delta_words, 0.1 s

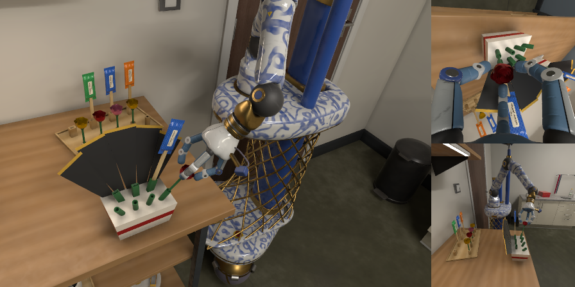R 6 581 613, -60 79 -11, -79 -61 -9, 45, tips 0 -31 146, 26 15 146, -27 15 146. Base. Camera 762, 8 62 78, 99 -12 0

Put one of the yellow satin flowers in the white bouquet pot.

R right 0 open 4t500499500i503502500m498501500
